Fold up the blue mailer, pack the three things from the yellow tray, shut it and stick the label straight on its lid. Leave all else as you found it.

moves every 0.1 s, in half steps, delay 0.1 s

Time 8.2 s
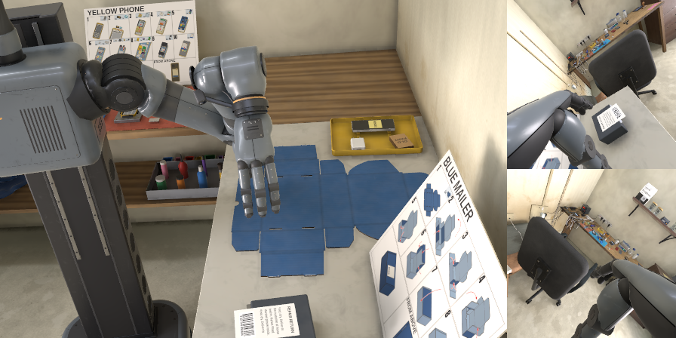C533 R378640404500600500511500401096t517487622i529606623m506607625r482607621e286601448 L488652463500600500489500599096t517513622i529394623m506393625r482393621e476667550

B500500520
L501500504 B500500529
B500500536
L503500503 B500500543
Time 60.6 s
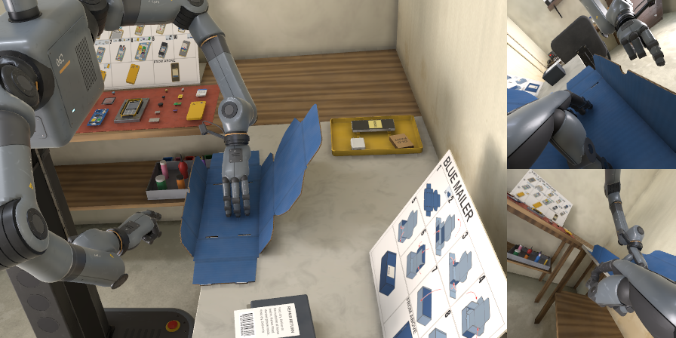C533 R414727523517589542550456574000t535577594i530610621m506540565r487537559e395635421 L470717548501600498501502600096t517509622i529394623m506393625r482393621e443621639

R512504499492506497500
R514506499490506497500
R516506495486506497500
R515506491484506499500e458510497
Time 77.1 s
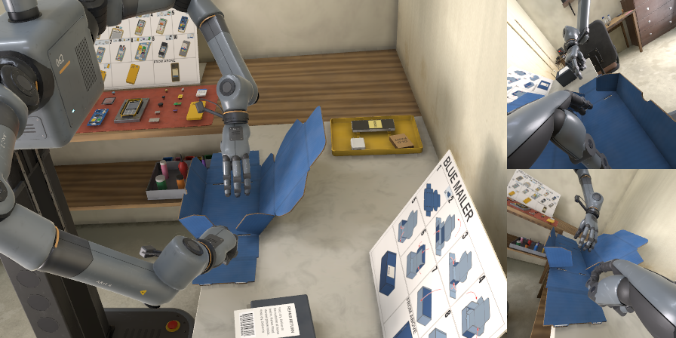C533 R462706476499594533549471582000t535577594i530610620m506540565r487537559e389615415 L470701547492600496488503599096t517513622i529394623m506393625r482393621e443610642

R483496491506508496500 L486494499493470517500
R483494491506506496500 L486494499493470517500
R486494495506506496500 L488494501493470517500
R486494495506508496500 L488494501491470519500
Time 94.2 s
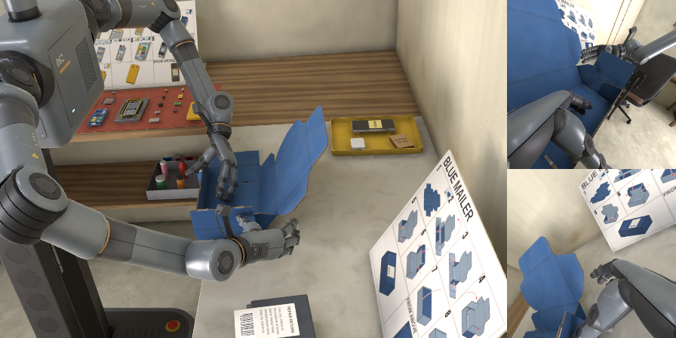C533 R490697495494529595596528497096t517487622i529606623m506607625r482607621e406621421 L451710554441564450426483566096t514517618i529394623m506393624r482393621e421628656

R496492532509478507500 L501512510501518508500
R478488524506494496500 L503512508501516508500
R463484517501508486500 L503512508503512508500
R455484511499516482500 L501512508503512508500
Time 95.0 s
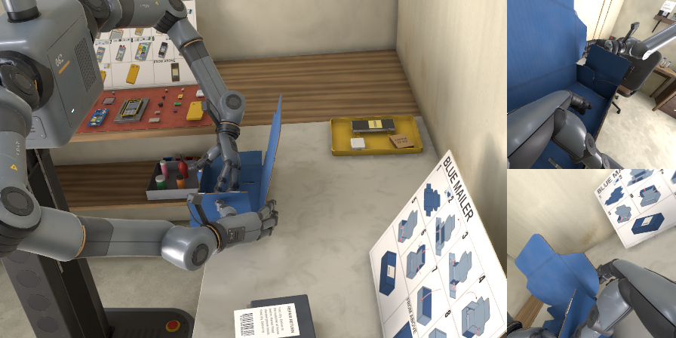C533 R477692503501526597598518495096t518488622i529606623m506607625r482607621e396624418 L452709556433563460437482576096t517520617i529394623m506393624r482393621e426628653

R467494515502514500500e444522498
R471496514504514500500e489482493
R481500511500512500500e515468493
R494502504
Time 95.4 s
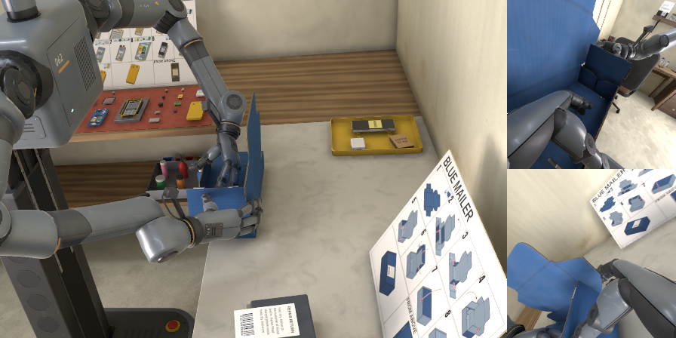C533 R470690506512524596597517483096t518487622i529606623m506607625r482607621e385627416 L452709556433563461438482576096t517520617i529394623m506393624r482393621e426628653

Rt499500500i500499500 Lt494496502
Ri500498500
R502502502i500497501
R496504506502510498500i500496501 Lr500504501
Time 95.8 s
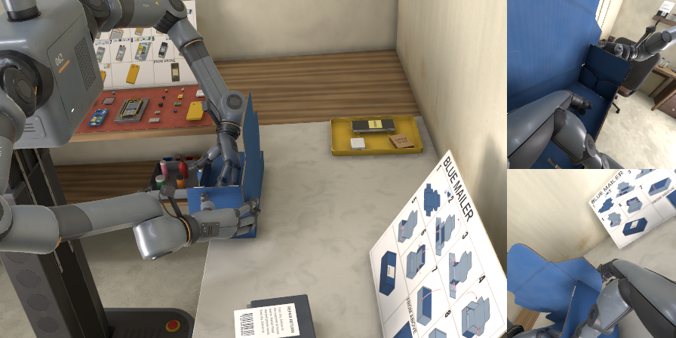C533 R470690506513525596597517482096t517487622i529605623m506607625r482607621e386625416 L452709556433563461438482576096t517519618i529394623m506393624r482394621e426628653

R485510513504522494500i500496501
R477516520503530488500i499494502 L500512504t494496500
R480520522503532486500
R484524521501528482500i499495501
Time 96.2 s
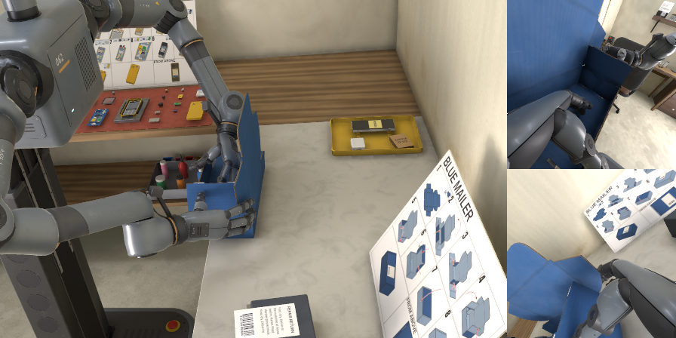C533 R467692508530522593594511467096t517487622i529601624m506607625r482607621e385627417 L452709556432562461438481576096t516521617i529394623m506393624r482395621e426628653

R488530521498524476500i499495501 Lt495496502r500502501
R491536519502516472500i499495501
R493540515508508471500t497501500i499493502 Lt495495502
R493536513508510479500t496501500i499492502 Lt495495501
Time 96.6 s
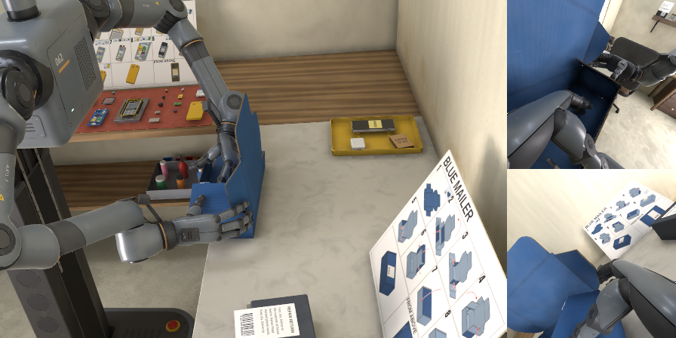C533 R465697511547513588588496454096t520487622i528600625m506607625r482607621e382641422 L452709556432562461438481577096t515521617i529394623m506393624r482395622e426628652

R497530508505522492500t495501500i499492502 Lr500501500
R498522502502530502500t494501500
R496516494500534506500 Lt495496502
R495514488501536508500t492501500 Lr500501500
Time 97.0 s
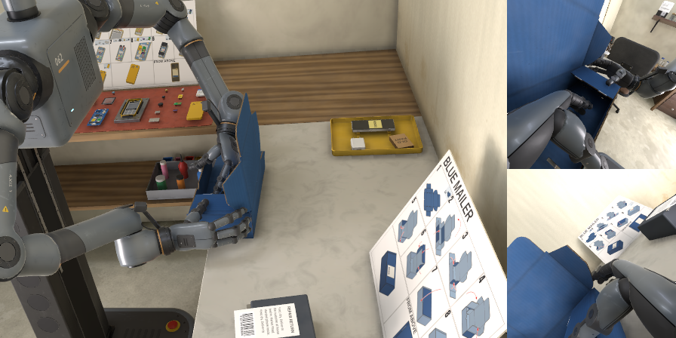C533 R465701511561507579580494440096t521486622i528597626m506607625r482607621e378651428 L452709556432562461438481577096t515521617i529394623m506393624r482394621e426628652

R495514484501536510500i500496501e480526522 Lt496495502
R497512488500528506500t490503500i500499500 Lr500500501
R502512494498514502500i501510498
R504510496t489505501i501512497
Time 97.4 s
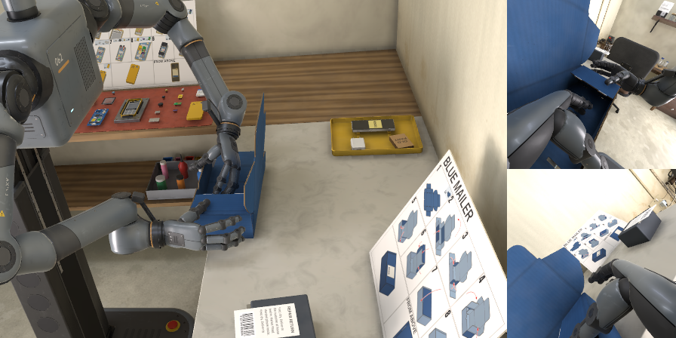C533 R464702509575510565565500424096t520484621i528594626m506607625r482607621e373655432 L452709557432562461439481577096t515520618i529394623m506393624r482394621e426628652

Rt489506501
Rt488506501 Lt497497501
Rt488506501i500502499 L500498498502492504500
Rt488506500 L495474492502478502500t497493502m500501500
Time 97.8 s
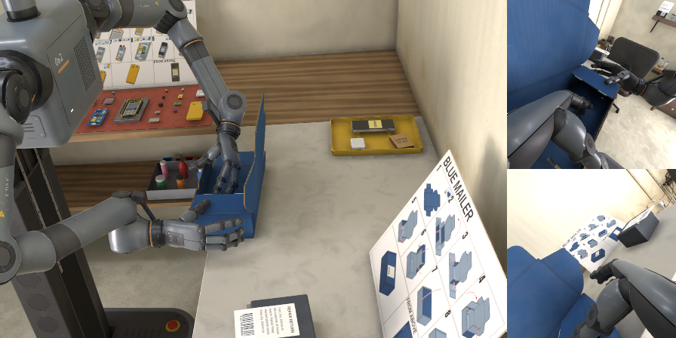C533 R464702509576510565565500424096t520485621i529604624m506607625r482607621e373656432 L451709557433562460438481576096t515520618i529394623m506393624r482394622e426628652

Rt487507501i500503499 L495448484504482494500t501491504i499506501m500507500r500506499
L496434478509498483500t504493504i499511501m500512500r501511499
Rt486507501 L498432476512512479500i499511501m500513501r501510499
L502434474514518477500i499512500m500513500r501511500
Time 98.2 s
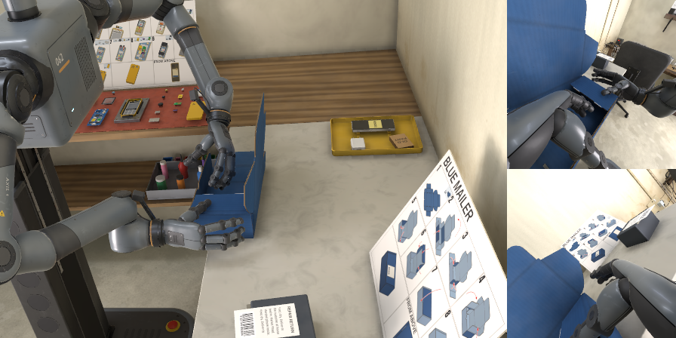C533 R464702509575510565565501424096t519486622i529606624m506607625r482607621e373655432 L450696553442572461432484571089t516510623i528405625m506405625r483404621e426616656

L506450473510520475500t501498501i500501500m500500501r501506500
Rt486507500 L510470477506520473500t500483504i500506501m500502500r500505500
L510488477504522474500t500498501i500502500m500503500
L514498479502522474500t500496499r500505500
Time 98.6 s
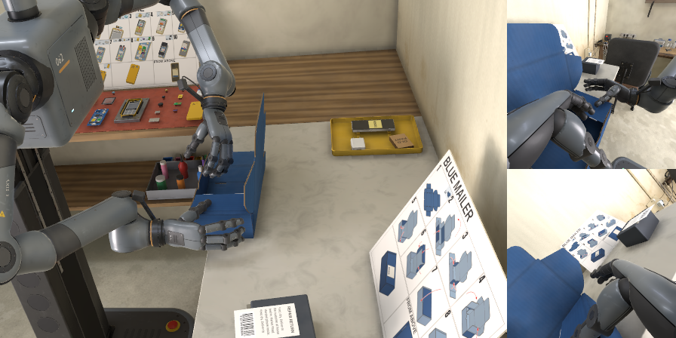C533 R464702509576510565565501424096t518486622i529606623m506607625r482607621e373655432 L452689548452583472439491579075t517501625i527411626m506409625r484411621e431608654

Rt486507500 L516502479500520472500t500497498i500501499m500505499
L516502479500520472500t500493499i500503500m500504500
Rt485508500 L514504479500522474500t500491500
L514504479500522472500t500488501i499509500m500505500
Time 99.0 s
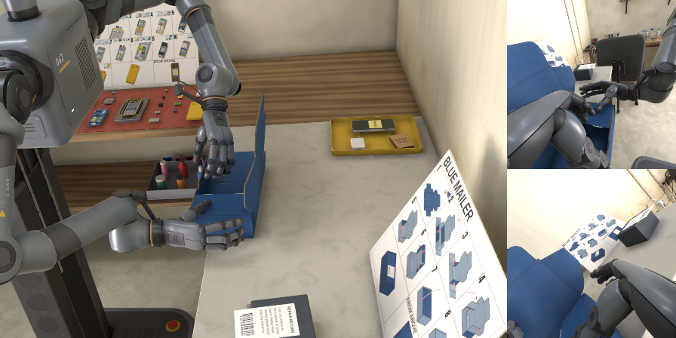C533 R464701509575510565565501424096t518487622i529606623m506607625r482607621e373655432 L455689544466592479452502588065t517496624i527414625m506415625r484415621e436607650

L514504479500520472500t500499500i500501500m500500499
Rt485508500 L516504479500520472500t500497500i500501500m500501500e515506485
L516504479502520472500t500502499i500497500m500498500e515506485
Rt485509500 L514504479502520474500e517500483
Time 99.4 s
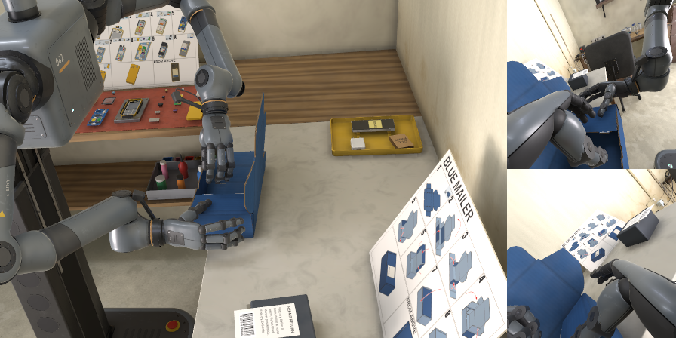C533 R464701509575509565565501424096t518487622i529606623m506607625r482607621e373655432 L459690539483597484468510594057t517490624i527417625m506417624r484415621e439608646

L514504479500522474500e517498483
L515506481500522472500e515502483
L515506481500520472500e515498483
Rt486509500 L516504479500520472500e516498479
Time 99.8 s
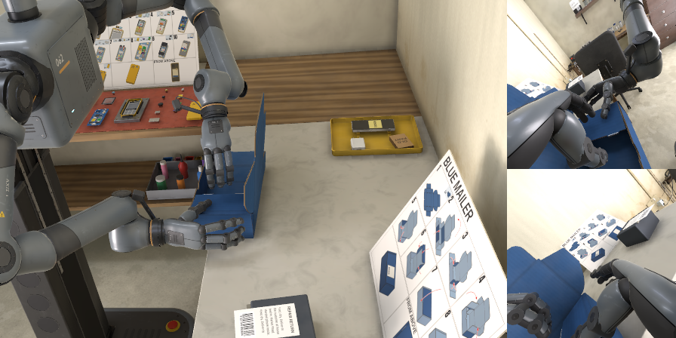C533 R464701509575509565565501424096t517488622i529606623m506607625r482607621e373655432 L463691535504599486488515598059t517491623i527416625m506416624r484415621e444608642

L514506479500520474500e515502481
L515506481500520474500e513502483
Rt486509500 L514504479502520472500e515498481
Rt486509500 L514506477502520472500e518494475
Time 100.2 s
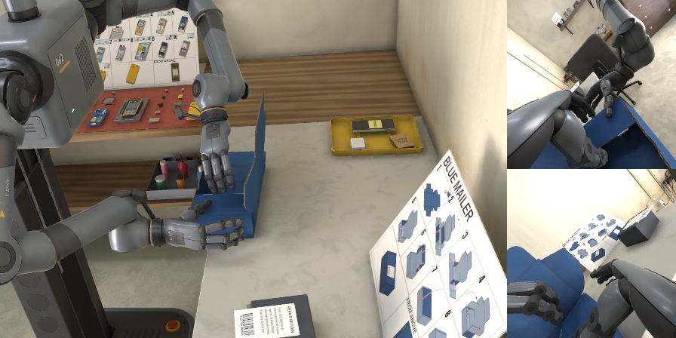C533 R464701509575509565565501424096t517488622i529606623m506607625r482607621e373656432 L465692531519597485504515599059t517491623i527416625m506416624r484415621e446608639

L508512467509514481500e529492456
Rt486507499 L503518456517502491500e534508441
Rt485505498 L500520444522494496500e531532435
L503524456516494499500e515550457
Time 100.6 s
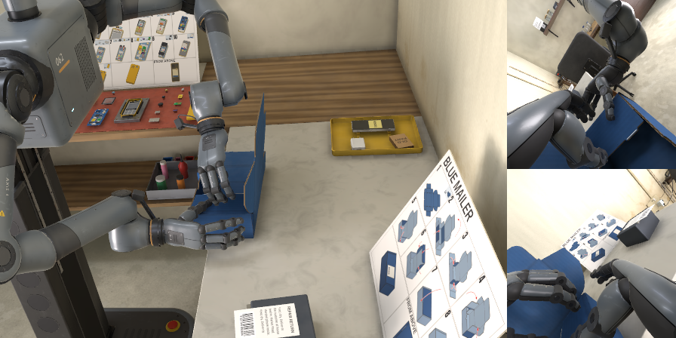C533 R464701509575509565565501424096t518490622i529606623m506607625r482607621e373655432 L466694523530595491512505599059t517491623i527416625m506416624r484415621e451608630

Rt485505499 L503534482e497556486
L502542502e486556503
L502544506500500498500e484552505
L502532502e486538507
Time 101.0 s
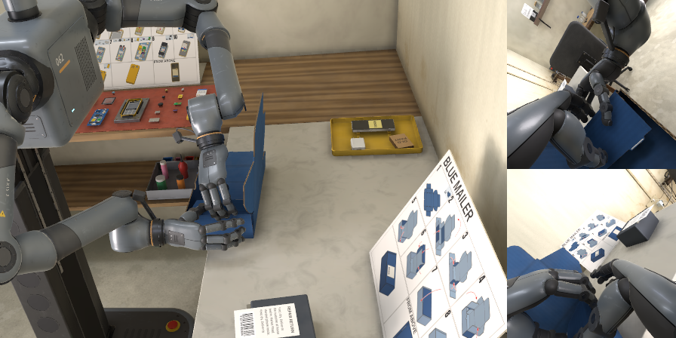C533 R464702509576510565565501424096t514491622i529606623m506607625r482607621e373656432 L466702519530595497510500599060t517492623i527416625m506416624r484415621e452620625

Rt491504499 L502514500
hold
Rt493503500 L502504500t500499500
Rt493502500
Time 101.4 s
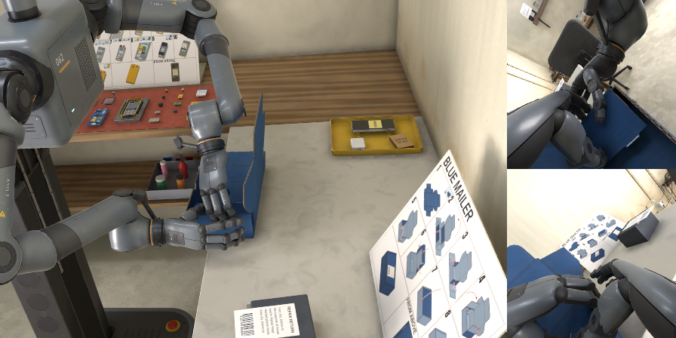C533 R464702509576511564565501424096t513492622i529606623m506607625r482607621e373656432 L466704520531595497510500599060t517492623i527416625m506415624r484415621e451624625

Rt494502500
Rt495503500
Rt495503500
Rt495503500
Rt495503500
Lt500498500m500501500r500501500
Rt495502500 L502504498498500500500t500492500i499506499m500507500r501507500
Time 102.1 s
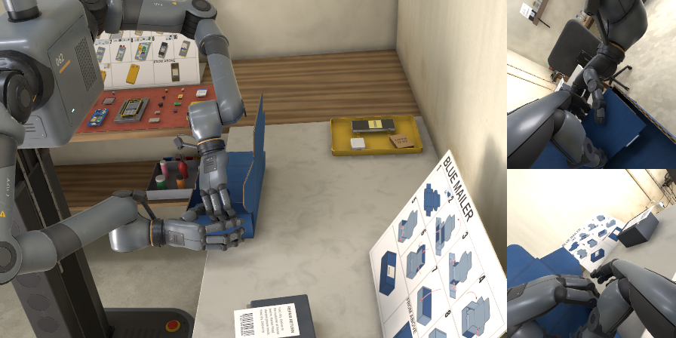C533 R464702509576511564565500424096t516491622i529606623m506607625r482607621e373656432 L466705520531595497510500599059t517491623i527416625m506415624r484415621e451624625

Rt495502500 L502510496496500500500t500488500i499511499m500512500r501512500e492518503
L504514496496500502500t500497500i500501500m500499500r500501500e488526505
L504514498496502502500t501487499i500505500m500501499r500502500e488524505
Rt495503500 L504514498496502500500t502475495i499511499m500504499r500503499
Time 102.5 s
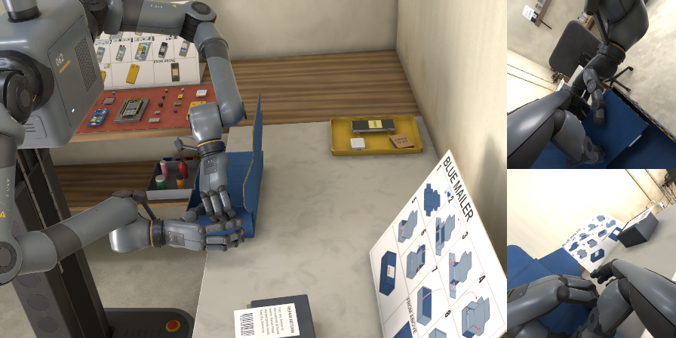C533 R464702509576511564565500424096t517491622i529606623m506607625r482607621e373656432 L466706519530595495511502599048t516485624i526421624m506421625r485422621e449627626

L502514496494502500500t503466491i498519497m500511498r500505499
L502516494t503477493r500505499
L502518498496500500500t502483494i498522494m500513497r500504500
R502504496t495501500 L500516500492504501500t501491497i498519495m500511498r500503500
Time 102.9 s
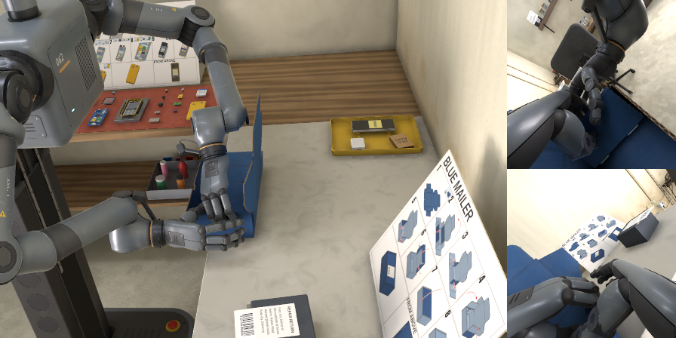C533 R464702509576511564565500424096t517492622i529606623m506607625r482607621e373656432 L467708517530595491512506599015t518461619i526429624m506429623r485426620e448631626

R500496496 L500514502486506503500t500497501i499511498m500507500
R498490496498502496500t496502500 L500516502484506503500t499502502i500506499m500501501r500501500
R498488496 L502518502484506503500t499506503i500503500m500500501
R498486498500502498500t500501500 L504518500484506501500t499507502i500501500m500499500
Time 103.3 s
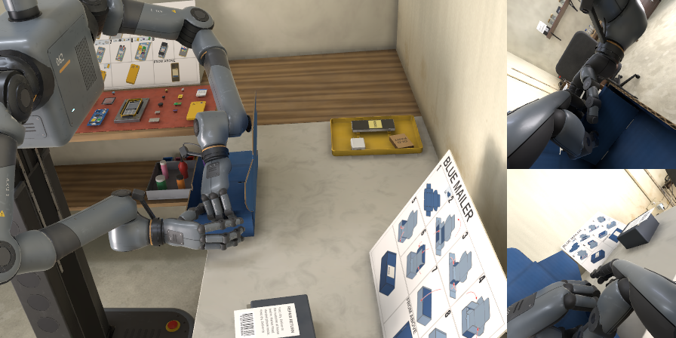C533 R464701508577511563564499423096t513493622i529606623m506607625r482607621e372655432 L466710517528594480515516597015t516465621i525433624m506433623r485428620e446633629

R496486498t503496500 L508514501482504501500t500505501i500503500m500499500e450566522
R496490500t504495500 L506508502486504501500t501492498i500507499m500501500r500501500e457552515
Rt503495500 L504504500t503478492i499513496m500505498r500503500
Rt501497500 L502502496498500498500t503474490i499516495m500507498r500503500
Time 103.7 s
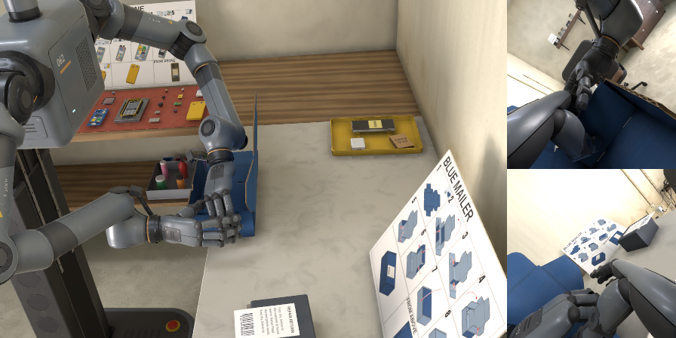C533 R463698508577510563563498423096t516489622i529606623m506607625r482607621e372654431 L467712517526592470518526595020t516469622i525433624m506433624r485429620e438642631

R502500500 L500502494t504473489i499519494m500509497r500503500
Lm500509498r500503500
L498500498t504478492i499518494m500509498r500503500
L500500498t503483493i499517494m500508498r500503500
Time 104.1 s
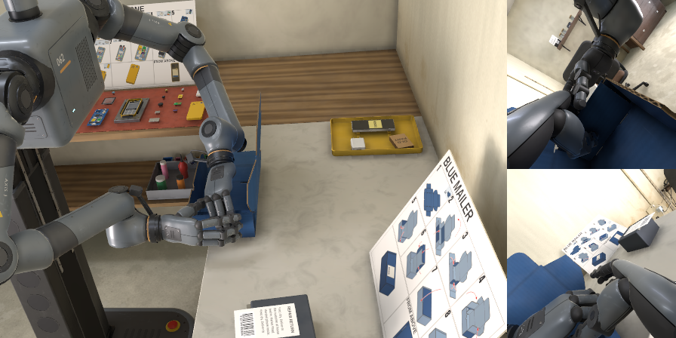C533 R463698508577510563563498423096t517487622i529606623m506607625r482607621e372654431 L467712516527591470518526595005t516459619i525438623m506438622r486432620e438642631

L500500496m500508497r500503500
L500502496t503481492i499518494m500509497r500503499
L500502496r500503499
L500502496
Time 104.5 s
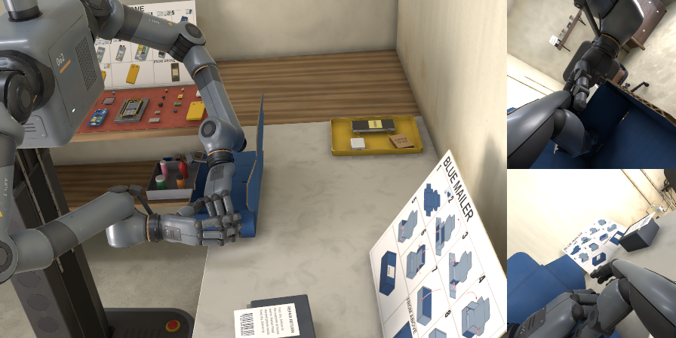C533 R463698508577510563563498423096t517487622i529606623m506607625r482607621e372654431 L467712516527591470518526595004t516459620i525439623m506439623r486436620e439642631

hold
Lt504479491i499517493m500509496r500502500
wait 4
R502502498
hold
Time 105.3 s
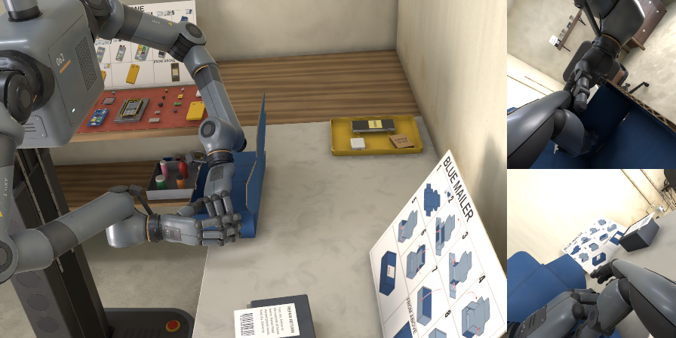C533 R463698508577510563563498423096t517487622i529606623m506607625r482607621e372654431 L467712515527591470518526595004t516460621i525440624m506440623r486438620e439642630

hold
R498516498
R494530500 Lt503485495i499512496m500506498
R494530500 Lt502491497i500508497m500505498r500501500
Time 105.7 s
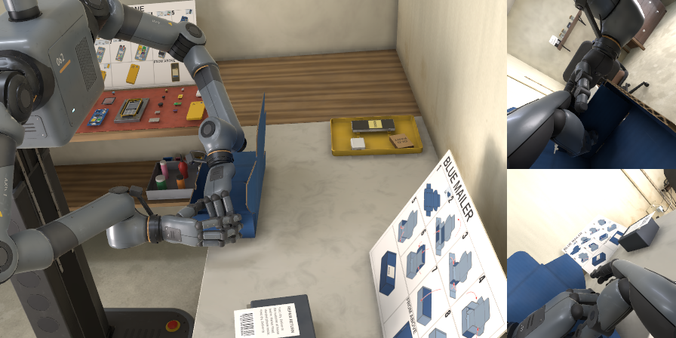C533 R463699508577510563563498423096t517487622i529606623m506607625r482607621e372655431 L467712515527591470518526595004t516460621i525440624m506440623r486438620e439642630

R498522498 Lt502495499i500506498m500504498
R498522498 Lt502496499i500505498
R498524500t493499499 L502504498t501497500m500503499r499500500
R498526498 Lt501497499i500504499m500502499
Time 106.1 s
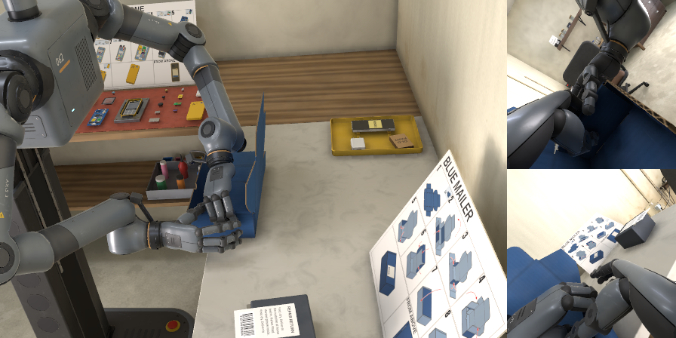C533 R462703508577510563563499423096t525488622i529606623m506607625r482607621e371657433 L467712515527591470518526595006t516462622i525440624m506440623r486438620e439642630

R498526498t486498499 Lt501498499i500502499r500499501
R500522498496502498500t483498499 Li500502500m500501500
Rt480498498 Lt501497500
Rt479500499 Lr500501500
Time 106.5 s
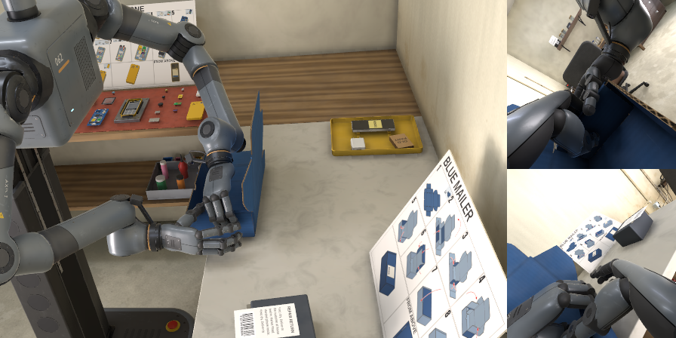C533 R462705508577510563563501423096t529486622i529606623m506607625r482607621e371657433 L467712515527591470518526595007t516464622i525440624m506440623r486437621e439642630

Rt477502499
Rt477503499 Li500503499m500503499
Rt476503499
R502516498t479503499
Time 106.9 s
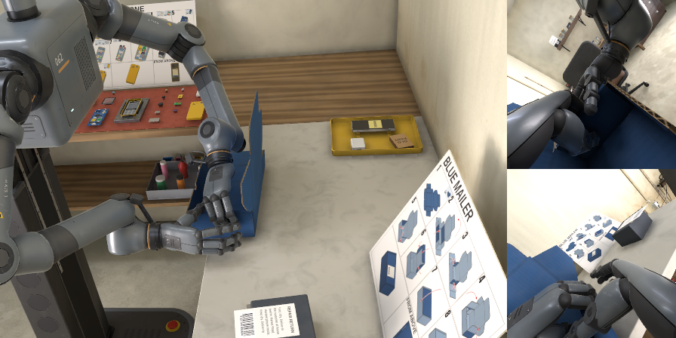C533 R462704508577510563563502423096t525485622i529606623m506607625r482607621e371657433 L467712515527591470518526595007t516464623i525440624m506440623r486438621e439642630

R498492498t479503499
R494468494492502497500t479504499e499484484
R488452479488502501500t484502498 L504502500t500497499
R481446457485502507500
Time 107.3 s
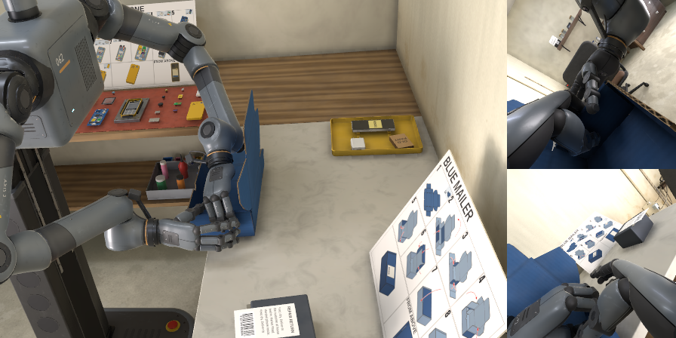C533 R461701508577512563563501422096t510488621i529606623m506607625r482607621e371655431 L467712515527591470518526595007t517464623i525440624m506440623r486438621e439642630

R473450438481502515500t505499501
R471458430479502520500t512499502
R480472449483500515500t512499502e489424467
R492486473488498507500t508499501e481460485
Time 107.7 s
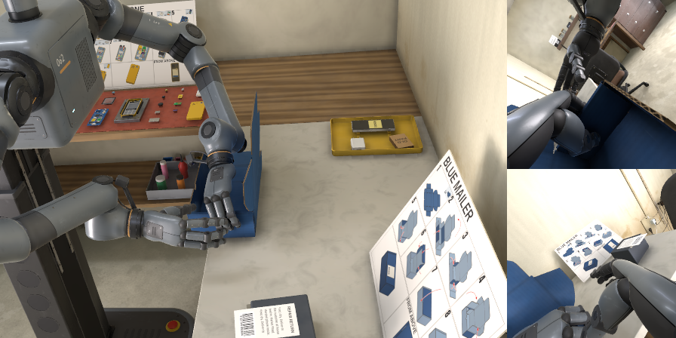C533 R456691496576528559562498421096t509488621i529606623m506607625r482607621e369637420 L467712515527591470518526595007t517464623i525440624m506441623r486438621e439642630

R495492490494496502500e472486498
R496496522498492504500e428530524
R500494530500490506500e365564564
R497488482492498503500e317556600
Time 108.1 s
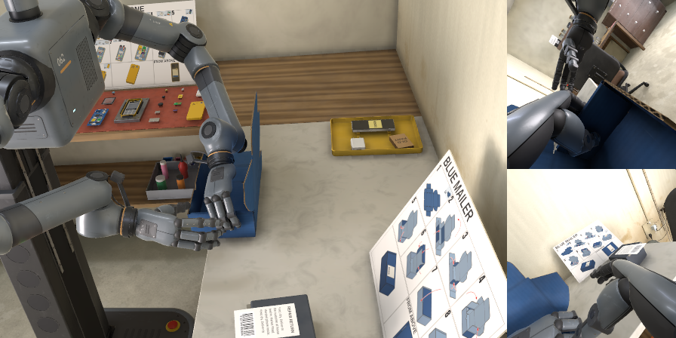C533 R455689496571536561566498425096t517487622i529606623m506607625r482607621e352638424 L468712515527592470518526595007t517464623i525440624m506441623r486438621e439642630

R490488443482496495500e356510579
R488492453475484494500e438474523
R498492478477476494500e495462482
R503494488477472494500 Lt499496499m500501500
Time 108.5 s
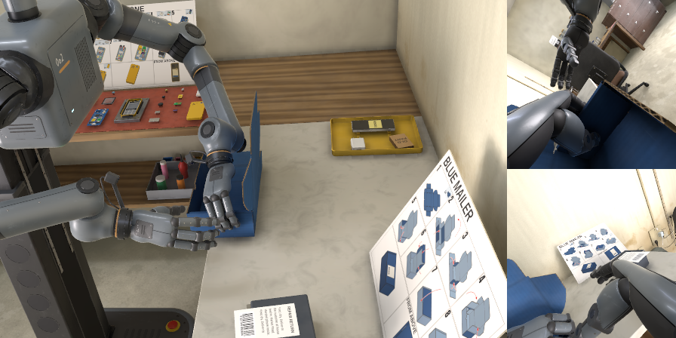C533 R452687489568542561570488430096t517487622i529606623m506607625r482607621e334638433 L467712515527591470518526595007t517464623i525440624m506441623r486438621e439642630

R499492490477472494500
R495490492477472494500
R495490492477472494500
R497492490477472494500
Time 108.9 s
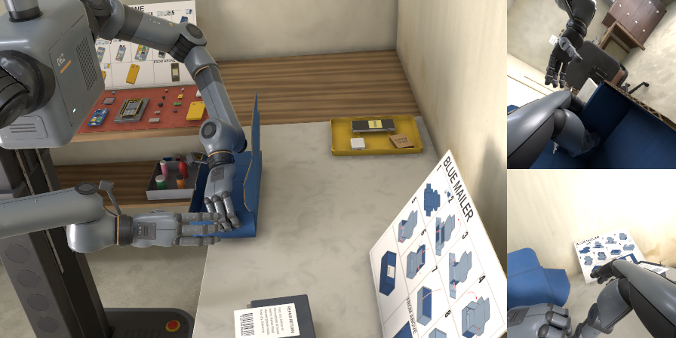C533 R452685487556550566582475449096t517487622i529606623m506607625r482607621e337629427 L467712515527591470518526595007t516464623i525440624m506440624r486438621e439642630

R499492490477472494500
R497492492477472494500
R498490494479472494500
R497490492477472494500
